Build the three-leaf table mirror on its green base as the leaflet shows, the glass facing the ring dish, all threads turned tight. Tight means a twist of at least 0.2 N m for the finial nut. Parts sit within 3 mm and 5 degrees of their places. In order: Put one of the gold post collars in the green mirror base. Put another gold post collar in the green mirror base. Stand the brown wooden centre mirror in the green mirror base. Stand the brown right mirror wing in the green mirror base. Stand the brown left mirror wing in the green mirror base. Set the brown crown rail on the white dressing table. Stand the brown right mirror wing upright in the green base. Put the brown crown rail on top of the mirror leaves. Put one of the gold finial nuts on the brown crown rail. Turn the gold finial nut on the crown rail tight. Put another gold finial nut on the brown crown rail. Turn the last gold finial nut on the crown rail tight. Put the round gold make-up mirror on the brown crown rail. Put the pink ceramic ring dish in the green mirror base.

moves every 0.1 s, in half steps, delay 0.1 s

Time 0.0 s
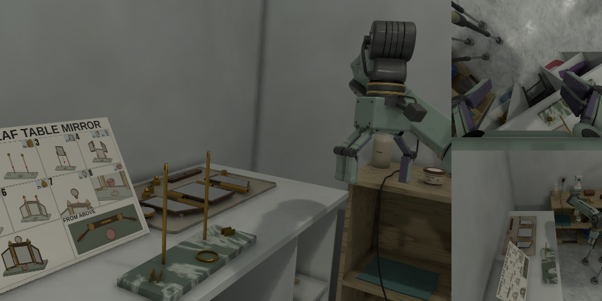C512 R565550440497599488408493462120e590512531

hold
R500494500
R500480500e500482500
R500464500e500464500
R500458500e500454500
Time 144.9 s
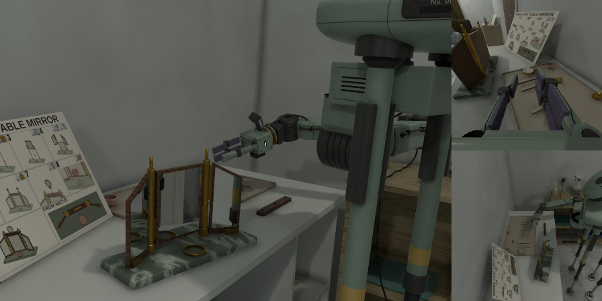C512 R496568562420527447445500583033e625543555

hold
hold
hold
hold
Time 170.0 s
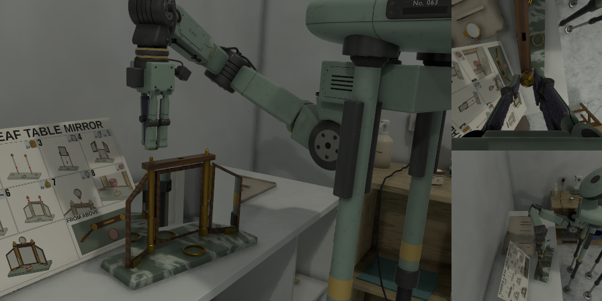C512 R462540468501600501564500423025e498508544

R498514501
R498520501
R501522502
R501520502498500501500
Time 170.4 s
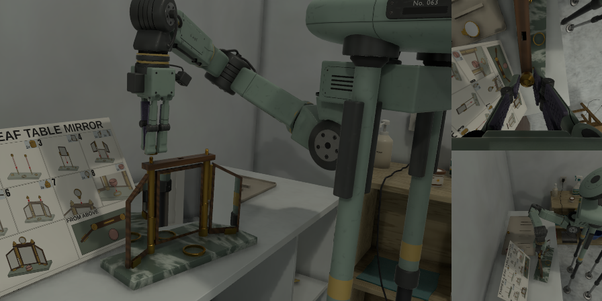C512 R461544468500600500563500423025e498510546

R500514500
R500510500
R500508500
hold
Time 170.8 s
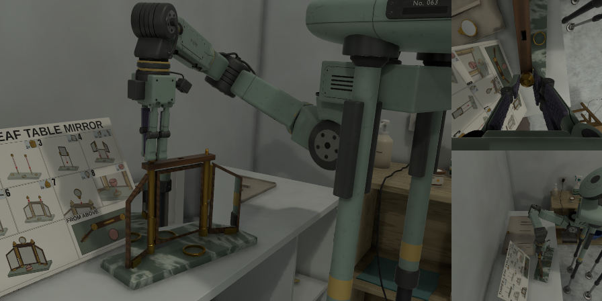C512 R461546468499600500563500423025e498511547

hold
R500504500500546500500
R500504500500592500500
R500504500499616498500
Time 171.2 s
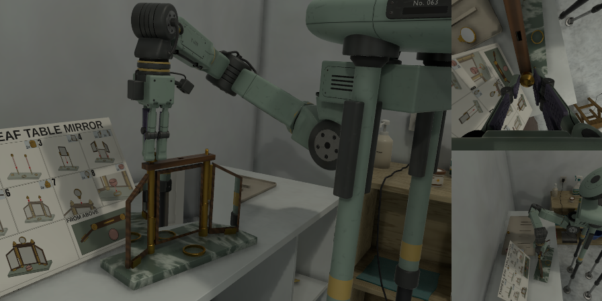C512 R461546468499600500537500407025e500508547

R500504500499616498500e515472498
R500504500499618498500e509486500
R500504500500618500500e503498501
R500504500500620500500e497504499
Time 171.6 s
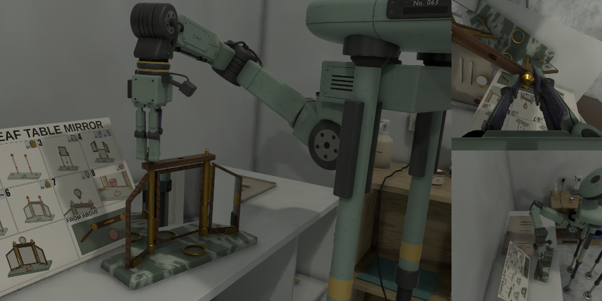C512 R462546468499600501457500410025e502503546

R500504500498620501500e503498501
R500504500498618501500e501502502
R500504500498620501500e501500502
R500504500498618501500e501502502
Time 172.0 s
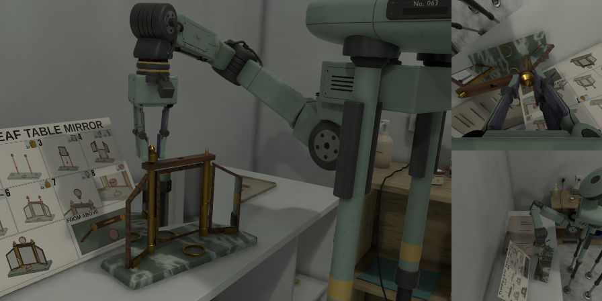C512 R462547468500600501404500472025e502503546

R500504500498620501500e501502502
R498504501498618501500e504498503
R498504501500618500500e499502503
R498504501500620500500e503498501
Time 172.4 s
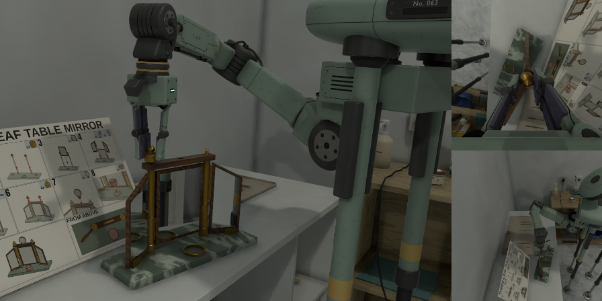C512 R462547468500600500415500553025e502503546

R498504501500620500500e501500502
R498504501500620500500e501502502
R498504501500620500500e498504501
R498504501500618500500e498506501
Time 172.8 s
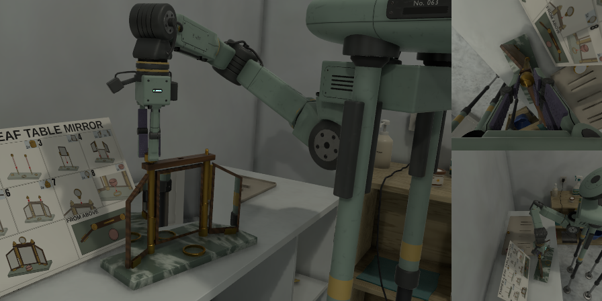C512 R461547467500600499483501599025e503503546

R498504501500618500500e496506502
R498504501500618500500e503498501
R498504501500618500500e500500500
R498504501500620500500e503498501
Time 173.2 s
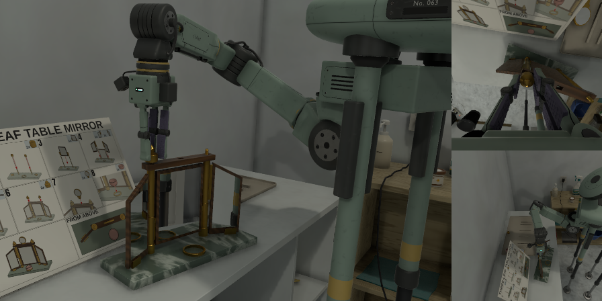C512 R461547468499600499562501579025e503504547

R499504503499618498500e500500500
R499504503499618498500e511482499
R500504500499610498500e512478498
R500504500502570499500
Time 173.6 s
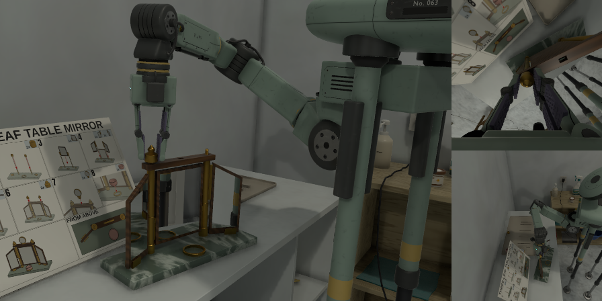C512 R461547468499600499600501509025e504501547

R500504500502530499500
hold
hold
R500504500499500498510
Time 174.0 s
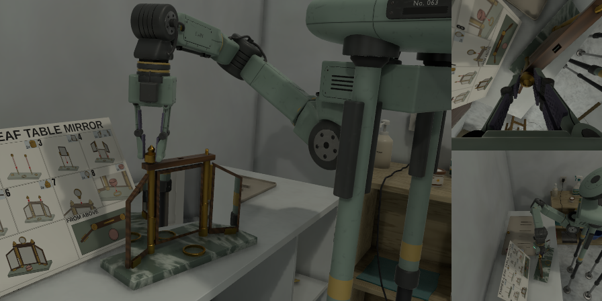C512 R461547468499600500600501496025e505499546

R500504500499500498508
hold
hold
R500498500500492500500
